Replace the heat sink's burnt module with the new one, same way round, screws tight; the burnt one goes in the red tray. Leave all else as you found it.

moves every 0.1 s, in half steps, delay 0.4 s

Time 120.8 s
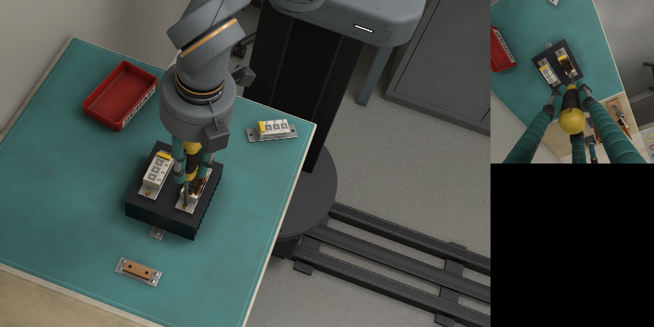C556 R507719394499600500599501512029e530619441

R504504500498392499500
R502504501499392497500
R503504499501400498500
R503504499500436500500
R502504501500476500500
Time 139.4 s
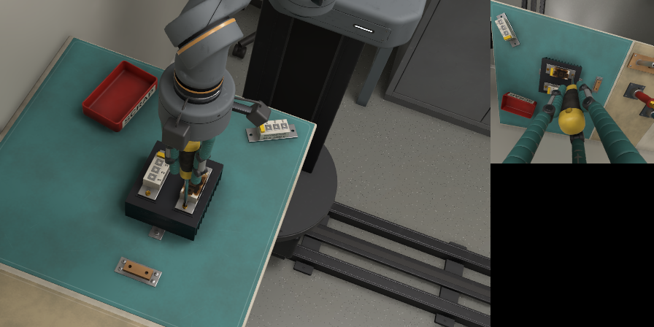C556 R507719395500600500570500429029e533619440

R501504496501390498500
R501502498501390498500
R501502498499388497500
R503502499499388497500
R503502499500390500500
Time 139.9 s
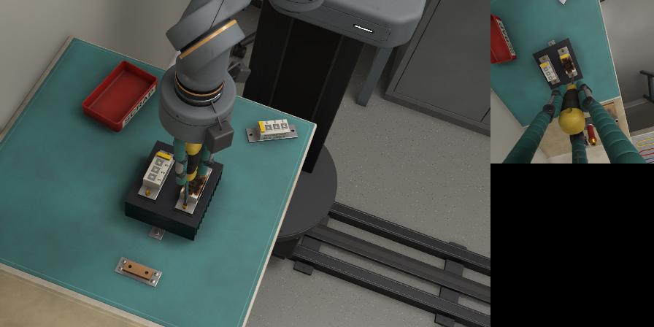C556 R507719394500600500597500524029e530619441

R504502500500392500500
R503502499501392498500
R502502501501392498500
R502502501501400498500
R502502501500438500500
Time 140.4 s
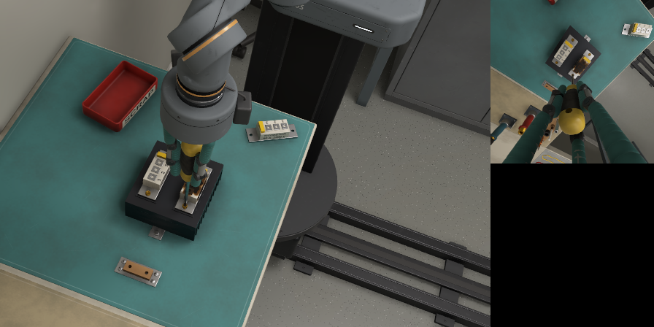C556 R508719394499600500528500596029e528620443

R502502501500478500500
hold
hold
R500500500500494500500
R500496500500490500500
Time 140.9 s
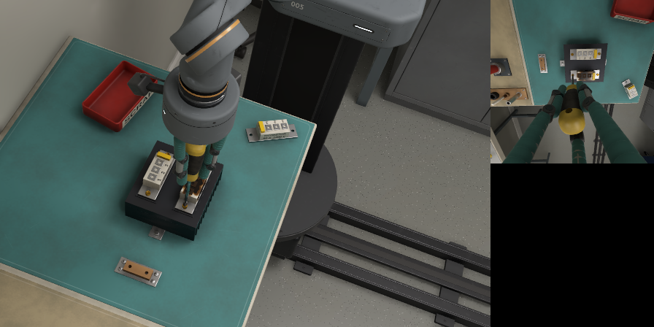C556 R508719394499600500460500592029e527620443

R500486500
R500474500
R500464500
R499462502500504500500
R500476511503530503500
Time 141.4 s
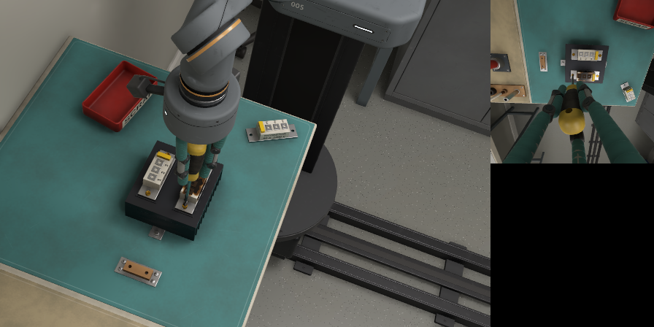C556 R508718394499600500456499590029e527620444

R502492522505558509500
R504498529505564510500
R503500531505560510500
R501500530505558510500
R502500529504558512500
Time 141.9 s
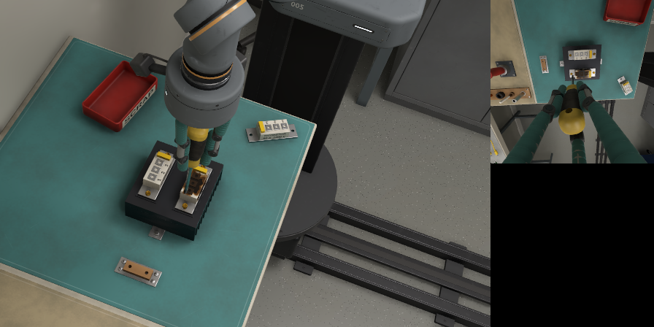C556 R508711396497600502477497597029e530617447

R502500529503558514500
R504502529501558513500
R504502529499558514500
R501500530500558517500
R503500531500556517500
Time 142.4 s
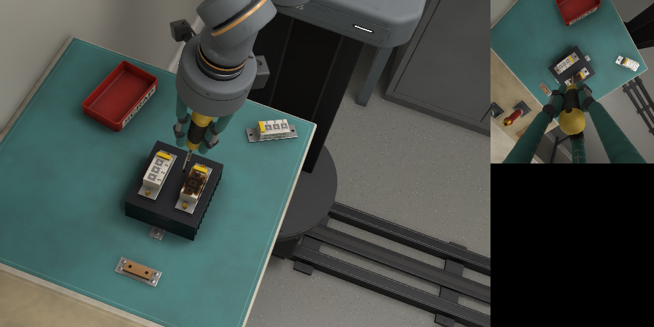C556 R509711405489599509534495594029e535615449

R503502531498556516500
R503502531495556517500
R503500531495556517500
R503500531495556519500
R503502531494556521500
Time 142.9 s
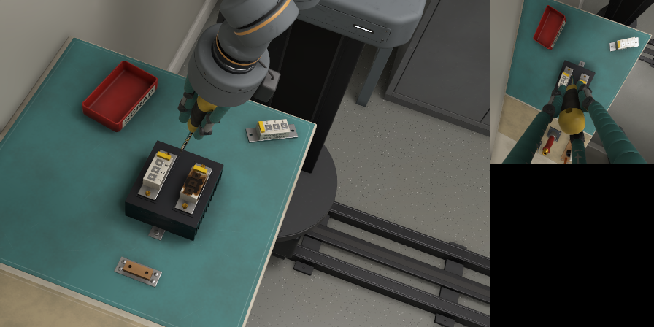C556 R509711413481597515578505563029e540613452

R503502531494556521500
R503502531492556520500
R503502531491554522500
R503502531491552524500
R505504532489554523500
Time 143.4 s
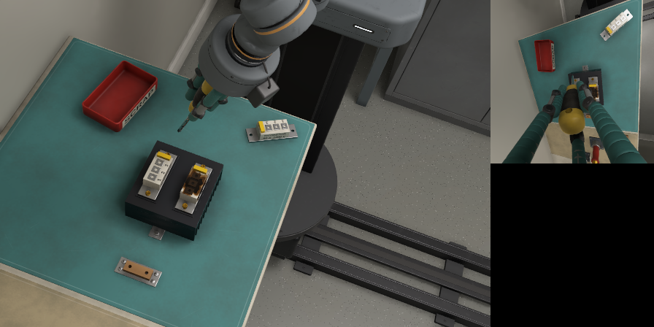C556 R510712422473594522596524514029e544612454

R505504530489552523500
R503506531488552525500
R503508531485552526500
R504512529485552526500
R504518527485550526500
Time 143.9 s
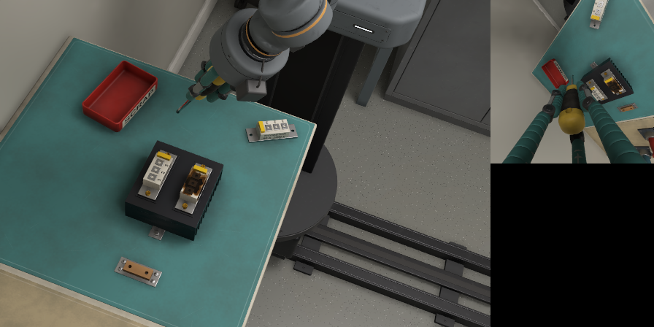C556 R511713430466590528583543464029e549611455

R506526524483550528500
R507532520482550529500
R508536514482548529500
R508540507482548529500
R508542501479548531500
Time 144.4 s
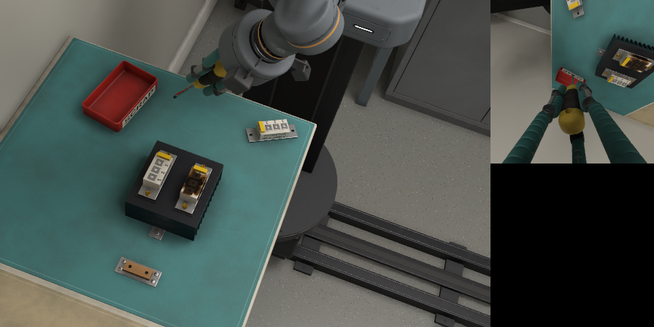C556 R512718438459585534543551425029e552611452

R507544498478546530500
R508546497482538525500
R506548496486528520500
R503546497491516512500
R503542499
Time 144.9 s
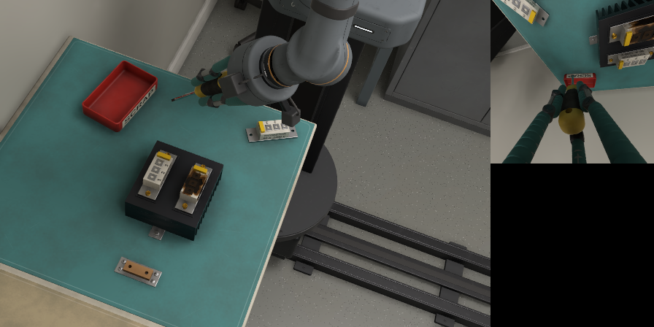C556 R514729440452578539491540409029e554618435

R507528492
R514514486
R517508485
R514508486
R514510486
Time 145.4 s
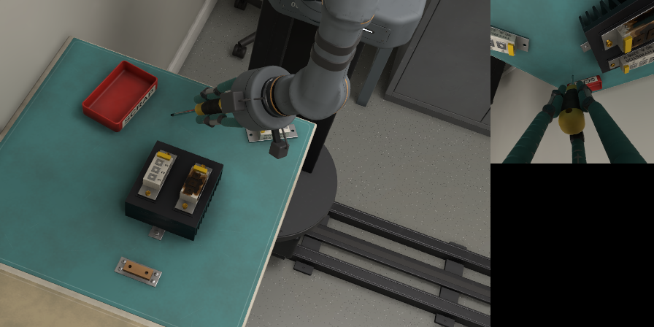C556 R515741439450576541475533409029e554627422

R514512486
R514514486
R512516485
R512518485
R515520484
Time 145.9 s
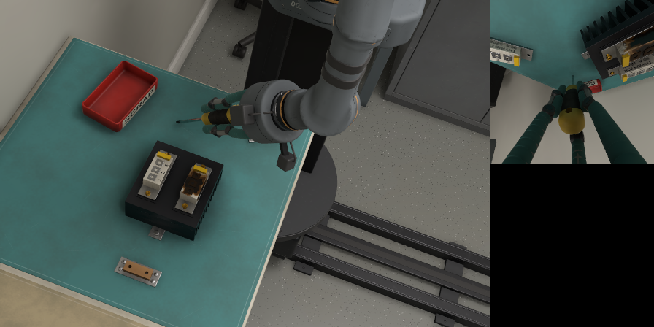C556 R519742436448574543474534410029e558631418

R515522484
R515526482
R519530479
R519532479
R519534484
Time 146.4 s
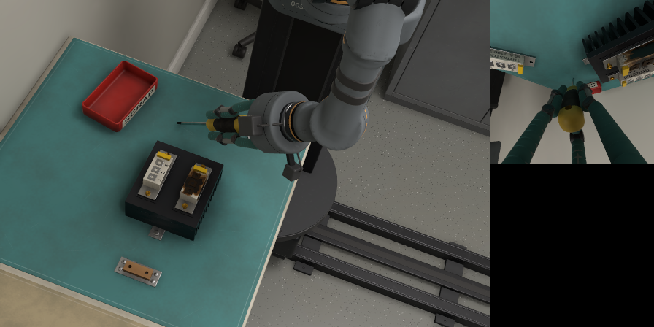C556 R521745434446571544472535410030e562635414

R518536486
R517538489
R514536492
R508528497
hold
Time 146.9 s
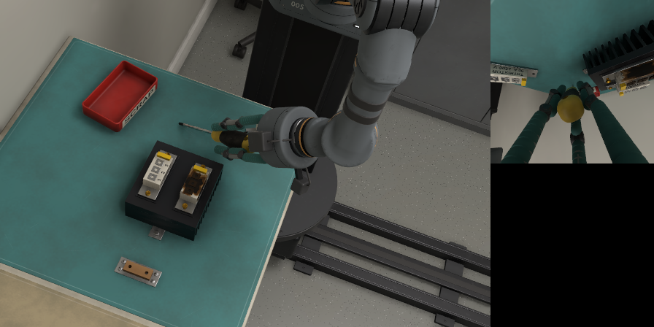C556 R525750430444571543474534410036e566640410

R499510504
hold
R499510504
R501520503
R501528503
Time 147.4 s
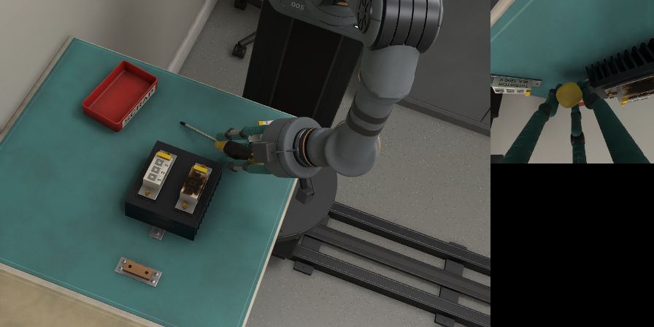C556 R527754428446573542475534409038e567642408

R501530503
R499530504
hold
hold
hold
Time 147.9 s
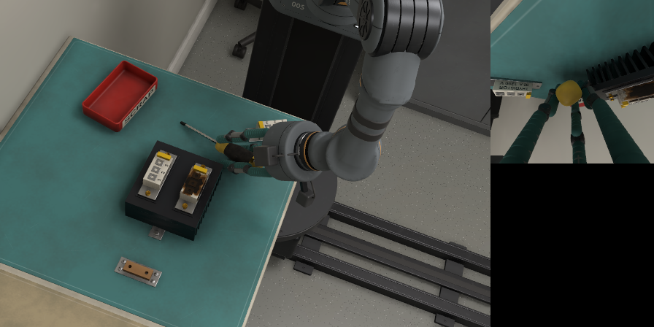C556 R528756428444572542475534409040e568645407

hold
R498510506491506490510
R498508506493506491508
R497502503495506491500
R498492499
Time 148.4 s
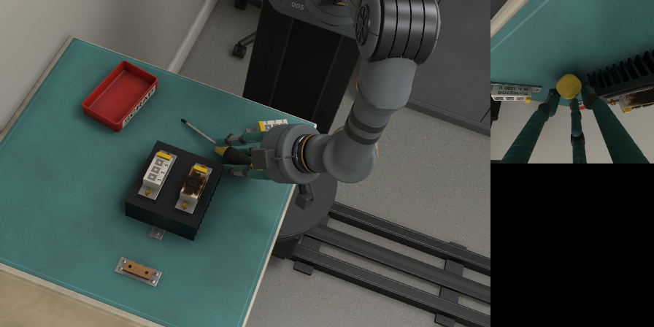C556 R528758428446573542476534409040e567646406

R500468500
R500448500496502499500
R502448501490510498500
R500460500481520499500
R499470497475526499500
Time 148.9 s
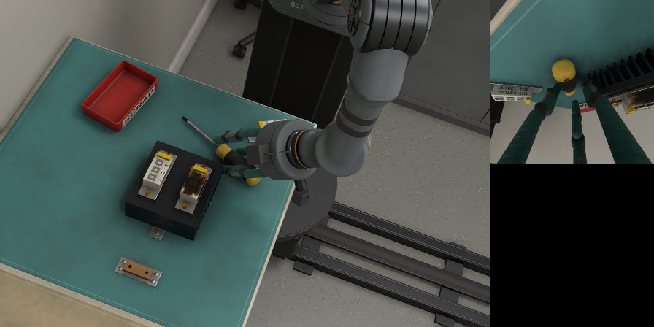C556 R527756428450576541475532409048e564642409

R499476497473528498500
R499476497474530496500
R498478495476530495500
R495478491476530495500
R492480493476532495500
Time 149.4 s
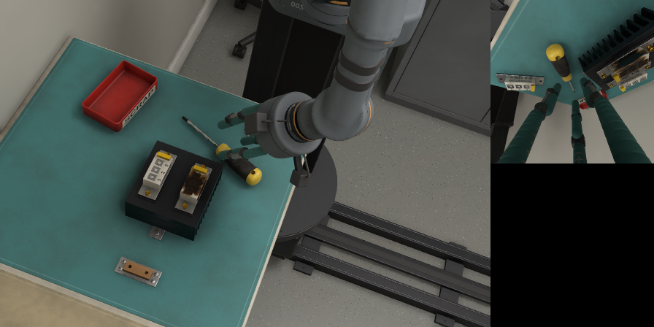C556 R528745428458584534459515410048e560627422

R489482489477532493500
R487486489479532494500
R484490485480532492500
R482492485480534490500
R481496482480534490500
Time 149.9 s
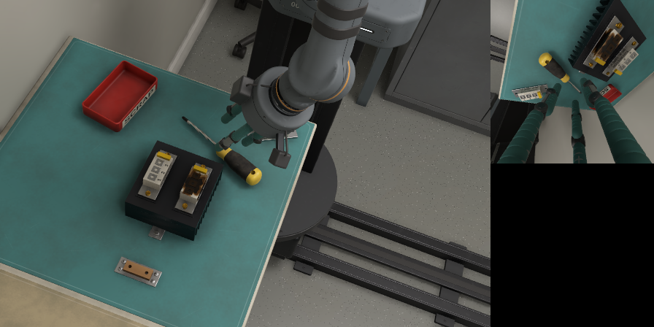C556 R526739426472593523434498425048e553618435

R481498482483534489500
R483500483483534489500
R481502482483534489500
R481502484484534487500
R482502485486532486500
